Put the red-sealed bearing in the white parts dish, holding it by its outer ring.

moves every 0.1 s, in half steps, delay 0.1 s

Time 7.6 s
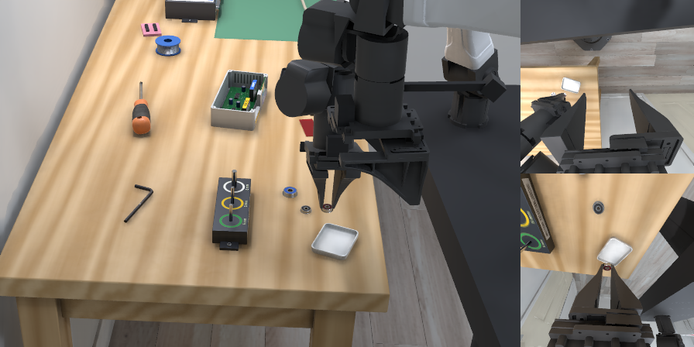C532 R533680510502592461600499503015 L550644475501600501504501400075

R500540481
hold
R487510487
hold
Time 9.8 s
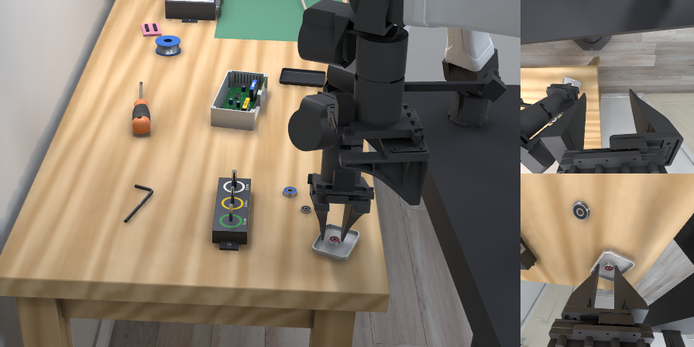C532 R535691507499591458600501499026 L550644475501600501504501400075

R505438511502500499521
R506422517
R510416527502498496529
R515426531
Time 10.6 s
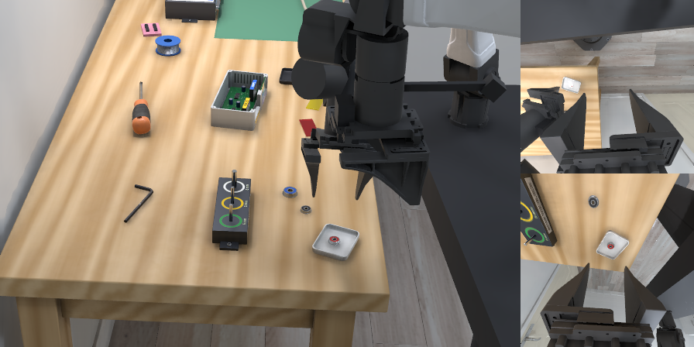C532 R534674510497591458600502499060 L550644475501600501504501400075

hold
R506496501501496497500
hold
hold
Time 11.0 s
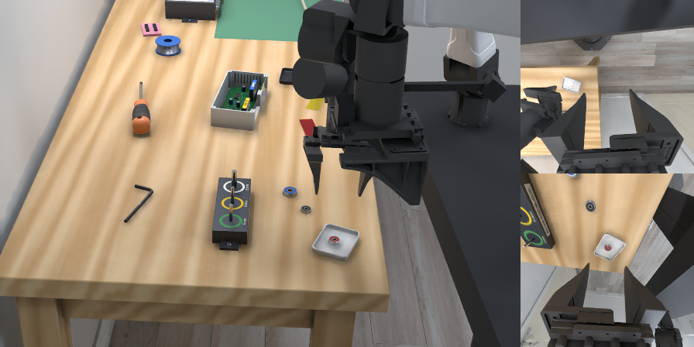C532 R535673511499591459600501499060 L550644475501600501504501400075

hold
hold
hold
hold
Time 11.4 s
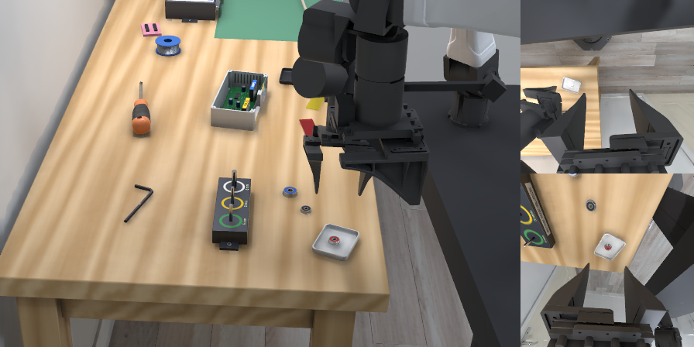C532 R535673511499591459600501500060 L550644475501600501504501400075

hold
hold
hold
hold
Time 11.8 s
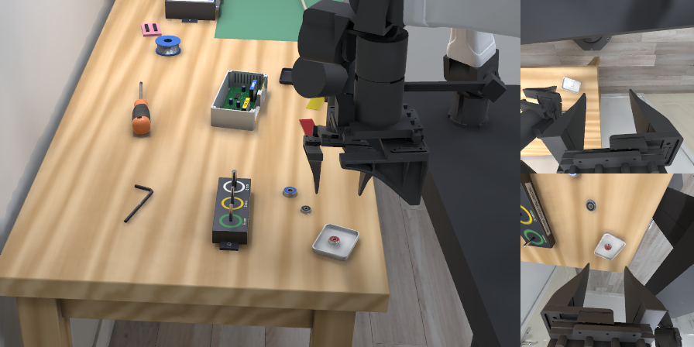C532 R535673511499591459600501500060 L550644475501600501504501400075

done
